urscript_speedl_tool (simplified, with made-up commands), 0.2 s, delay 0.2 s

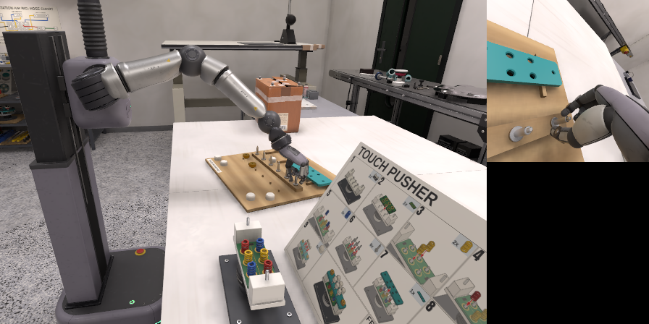R 174 437 882, 0 100 0, 88 0 -48, 11, tips 13 23 105, 13 55 106, 5 37 62, -8 34 56. Base. Camera 1220, 1 39 92, 100 -2 0

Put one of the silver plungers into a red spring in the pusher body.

speedl(in_tool([0.000, 0.000, 0.000, 0.00, 0.00, 0.00]), a=5)
rq_move(247)
set_thumb([0.001, 0.029, 0.000])
set_index([0.002, -0.028, 0.001])
set_middle([0.000, 0.000, 0.000])
set_ring([0.000, 0.000, 0.000])
set_base([0.000, 0.000, 0.00])
